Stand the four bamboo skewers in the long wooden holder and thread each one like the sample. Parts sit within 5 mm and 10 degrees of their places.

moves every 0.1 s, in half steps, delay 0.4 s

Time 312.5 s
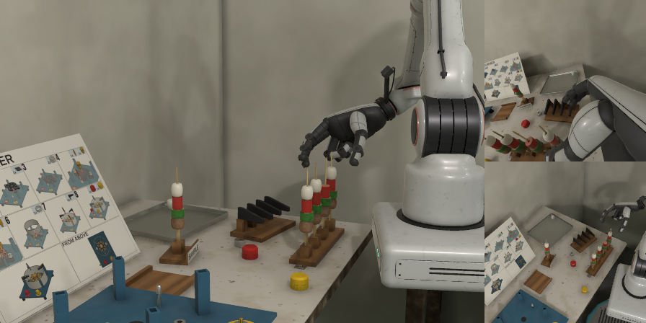C512 R553585653461564434419509557112t521499677i534632678m509632678r486557594l469555585e604473605

R397498536514500497500t500510500i500488500m500488500
R397498536514500497500t500510500i500488500m500488500
R397502536514500497500t500510500i500488500m500488500
R397508536513502496500t500510500i500487500m500488500
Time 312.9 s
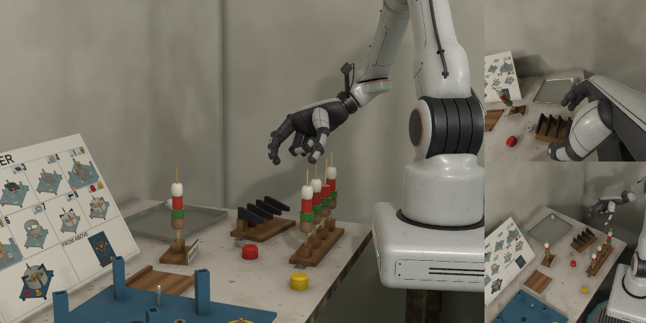C512 R532585661465571439418508557083t521512677i534617678m509617678r486557594l469555585e595474606

R399514535513502496500t500510500i500487500m500488500
R405518534516500496500t500510500i500494500m500489500
R405524534516500496500t500511500i500494500m500495500
R404530532516500496500t500511500m500497500
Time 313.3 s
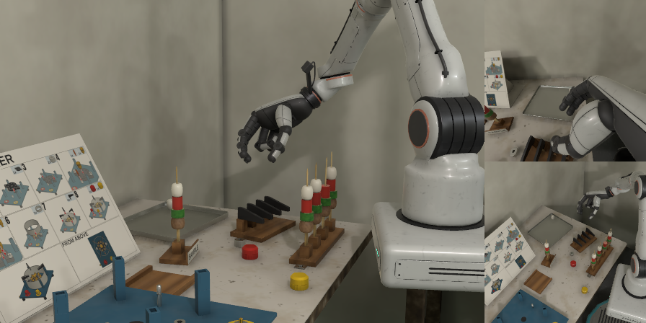C512 R510585670468577445417506556055t521525677i534601678m509602678r486557594l469555585e586477609

R404538532518500496500t500501499i500496499m500498499r500500499l501500499
R408544531518500496500t500501500i500499500m500499500r500500501l501500500
R412548531518500496500t500501500r500501500
R416552529518500496500t500504500i499500500r500501499l500500499
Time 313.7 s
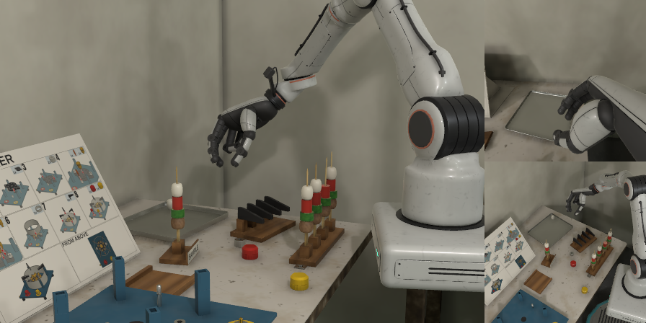C512 R489590678472583452417504555032t521538677i534591678m509590678r486557594l469555585e576483614

R420556527518500496500t500502500i500500499r500501500l500500501
R425558524518500496500t500502500i500500499r500500501
R443546520514500497500i500501500l500500501
R462530513511502499500
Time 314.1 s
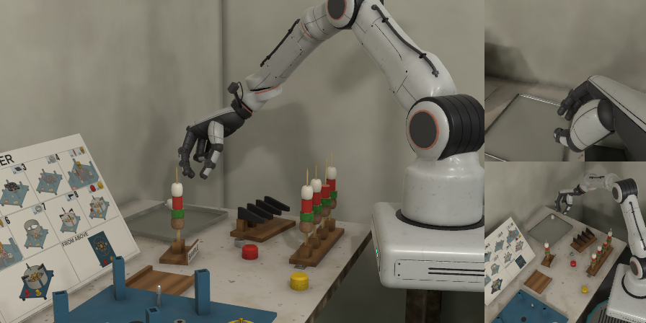C512 R469601685478589461416502554027t521541677i534589678m509589678r486557594l470555584e564494620

R483514506i500500501
R496504502504502500500
hold
hold
